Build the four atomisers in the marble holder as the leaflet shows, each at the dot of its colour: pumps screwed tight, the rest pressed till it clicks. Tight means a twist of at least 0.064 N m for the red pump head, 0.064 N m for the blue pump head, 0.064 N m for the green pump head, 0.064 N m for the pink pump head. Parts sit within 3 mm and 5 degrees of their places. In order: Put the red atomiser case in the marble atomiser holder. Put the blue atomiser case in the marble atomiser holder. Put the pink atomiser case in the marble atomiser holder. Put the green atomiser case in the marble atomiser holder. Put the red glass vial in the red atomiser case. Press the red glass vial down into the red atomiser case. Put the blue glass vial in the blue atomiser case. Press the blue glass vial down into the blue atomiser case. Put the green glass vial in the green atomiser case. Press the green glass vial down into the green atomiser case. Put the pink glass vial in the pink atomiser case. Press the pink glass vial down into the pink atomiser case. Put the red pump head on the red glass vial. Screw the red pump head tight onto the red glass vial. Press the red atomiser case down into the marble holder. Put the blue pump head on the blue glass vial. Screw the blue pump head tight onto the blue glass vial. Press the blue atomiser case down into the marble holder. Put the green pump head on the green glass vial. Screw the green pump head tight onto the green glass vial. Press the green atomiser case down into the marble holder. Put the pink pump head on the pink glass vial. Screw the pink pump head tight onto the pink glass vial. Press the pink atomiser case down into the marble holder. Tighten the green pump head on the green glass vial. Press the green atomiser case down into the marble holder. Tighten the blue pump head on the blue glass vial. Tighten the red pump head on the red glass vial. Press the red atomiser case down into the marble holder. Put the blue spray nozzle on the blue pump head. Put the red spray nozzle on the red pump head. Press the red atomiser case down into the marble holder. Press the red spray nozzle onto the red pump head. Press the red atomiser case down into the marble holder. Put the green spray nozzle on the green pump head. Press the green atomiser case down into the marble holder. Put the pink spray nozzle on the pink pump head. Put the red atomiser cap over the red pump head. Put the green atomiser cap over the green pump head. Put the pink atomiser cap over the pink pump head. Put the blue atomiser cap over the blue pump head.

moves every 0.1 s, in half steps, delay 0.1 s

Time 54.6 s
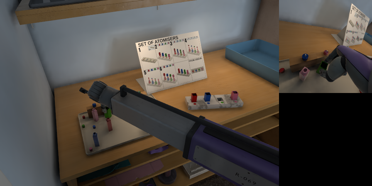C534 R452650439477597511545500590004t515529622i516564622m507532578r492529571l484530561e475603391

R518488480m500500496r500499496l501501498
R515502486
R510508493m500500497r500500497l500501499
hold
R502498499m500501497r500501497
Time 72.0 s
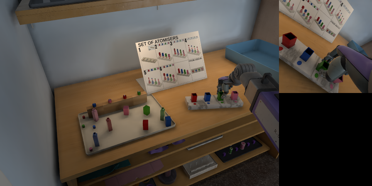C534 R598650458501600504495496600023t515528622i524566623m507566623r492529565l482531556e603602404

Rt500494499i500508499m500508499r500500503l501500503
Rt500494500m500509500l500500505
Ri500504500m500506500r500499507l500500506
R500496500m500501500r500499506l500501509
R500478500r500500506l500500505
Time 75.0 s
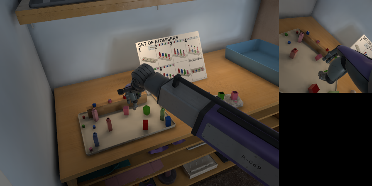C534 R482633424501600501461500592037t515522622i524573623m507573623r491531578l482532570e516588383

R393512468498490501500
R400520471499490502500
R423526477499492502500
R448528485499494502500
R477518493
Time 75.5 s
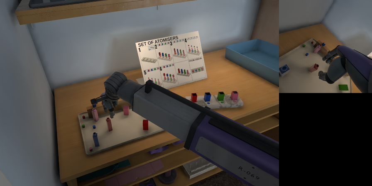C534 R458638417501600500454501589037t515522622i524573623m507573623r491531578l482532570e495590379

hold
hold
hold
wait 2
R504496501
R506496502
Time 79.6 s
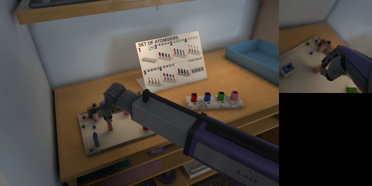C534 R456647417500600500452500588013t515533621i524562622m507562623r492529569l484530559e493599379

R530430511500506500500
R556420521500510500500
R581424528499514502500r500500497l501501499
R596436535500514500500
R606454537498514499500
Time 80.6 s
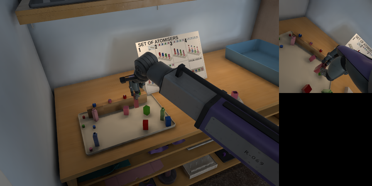C534 R491624430499600500469500595013t515533621i524562622m506562623r492528565l484531556e520580387

R615492540500514500500
R615496540501514498500
R617498543501514498500
R615498542501514498500
R617498543500514500500
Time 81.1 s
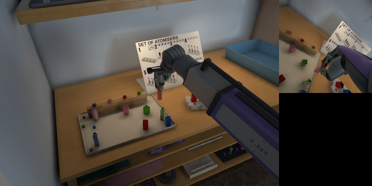C534 R516622439499600500478500598013t515533621i524562622m506562623r492528565l484531556e541579393

R615498542500514500500
R615502542500514500500
R615506542501514498500
R610512538501514498500
R602520536501512498500
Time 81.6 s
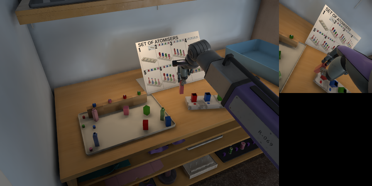C534 R546623451499600500491500600013t515533621i524562622m506562623r492528565l484531556e562579401

R578526527501510498500
R551528519501508498500
R525518507
hold
hold
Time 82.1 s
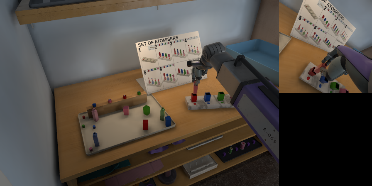C534 R563628458499600500498500600013t515533621i524562622m506562623r492528565l484531556e574584406

hold
hold
R500500500
R498500499
R498502499t500513495r500501498
hold
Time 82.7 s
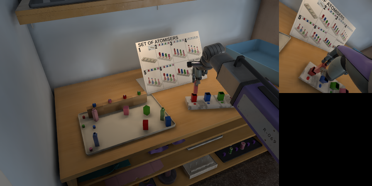C534 R563629458500600500498500600013t515533621i524562622m506562623r492528565l484531556e574584406

hold
hold
hold
R501500498503500503500
R499502496507500504500
R501506496507500504500
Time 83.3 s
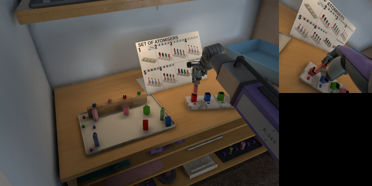C534 R563629458499600500498500600013t515533621i523562622m506562623r492529564l484531556e574585406

R501508498
R501510498
R501512498
R501512498
R502512501
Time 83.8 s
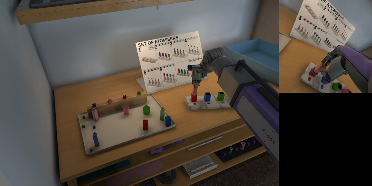C534 R562631457498600503498497600013t515533621i523562622m506562623r492529564l484531556e574588404

R500512500
R501512498
R501510498
R502510499
R502510501
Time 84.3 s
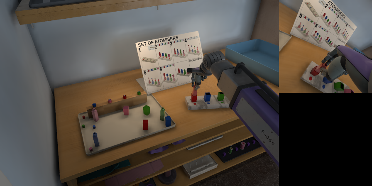C534 R562635457498600503498497600013t515533621i523562622m506562623r492529564l484531556e574590404

R500512500
R500512500
R501512498
R501512498t502513495
R501510498
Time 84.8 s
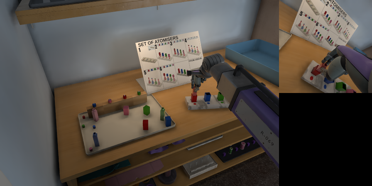C534 R563638457498600503498497600013t515533621i523562622m506562623r492529564l484531556e574593404

R500510500
R502510501
R502512501
R501512498
R501512498
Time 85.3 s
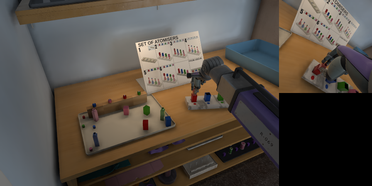C534 R563641457498600503498496600013t515533621i523562622m506561623r492529564l484531556e574595404

R501512498
R501510498
R500506500
R500502500
R502502501
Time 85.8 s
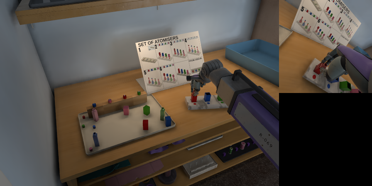C534 R562644457498600503498497600013t515533621i523562622m506561623r492529564l484531556e574598404

R501502498
hold
hold
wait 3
R502498499
hold
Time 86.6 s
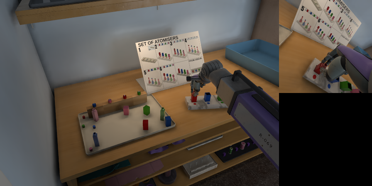C534 R562645457498600503498496600013t515533621i523562622m506561623r492529564l484531556e574598404

hold
hold
Rt500507498i499496499m500495498r500500499
Rt500501500i500499500m500499500r500500499
Rt500499500i500501500m500501500r499500500
Rr499500500
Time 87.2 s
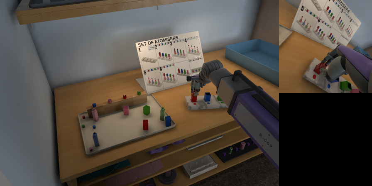C534 R563645457498600503498496600015t515532622i523562622m506562623r492529564l484531556e575598404

Rt500499500i500501500m500501500r500500499
Ri500501500m500501500r500500499
Rt500496500i500504500m500505500
Rt500494500i500507500m500507500r500501505l499500506
Rr500501506l500499507
Ri500503500m500503500l500500506
Rr499500503l499501508
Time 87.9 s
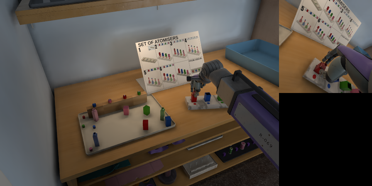C534 R563645457498600503498497600028t515526622i524569623m506569623r492529569l483531560e575598404

Rr499501503
R500492500r499501503l499501506
R500480500499500498500r500501503l500501504
R502470494r500501503l501501503
R506468485497500497500
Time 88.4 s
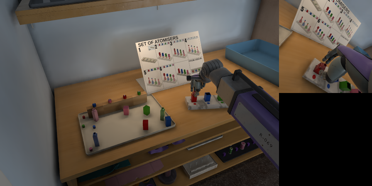C534 R563643457498600503498497600030t515525622i524570623m506570623r491531575l481532568e574597404

R511476476495500496500
R512488472l500500501
R509496476
R506500485
hold
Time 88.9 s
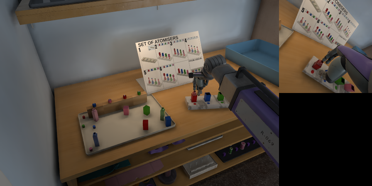C534 R565639452500600501498499600030t515525622i524570623m506570623r491531578l482532570e575593400

hold
hold
R500500500
R502504501
R503508503
R504508501
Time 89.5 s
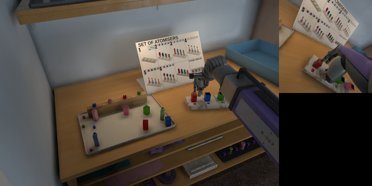C534 R565639452500600501498499600030t515525622i524570623m506570623r491531578l481532570e575593400

R502506501
R501508498
R500510500498500499500i500500501
R500512500
R500516500
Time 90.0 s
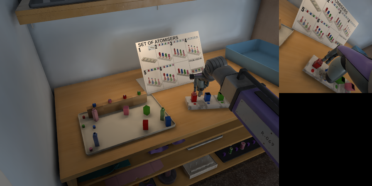C534 R565640452500600501498499600030t515525622i524570623m506570623r491531578l481532570e576594400

R500500500500500500500
R500498500498500499500
Ri500501500
hold
hold
